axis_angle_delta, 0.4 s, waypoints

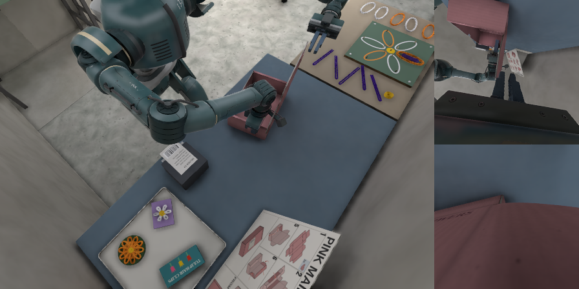R 474 -21 47, 0 -1 -100, 11 -99 0, 9. L 514 305 192, 7 -94 -32, 100 6 3, 10. Base. Camera 614 -436 782, -27 35 -90, 83 56 -4

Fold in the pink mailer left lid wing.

right position: -0.1 0.0 -0.1; rotation: 0.94 0.25 -0.22 0.3; gripper: 0.9
left position: 0.7 -2.8 0.1; rotation: -0.71 0.52 0.48 5.2; gripper: 1.0
base: 0.0 0.0 0.0
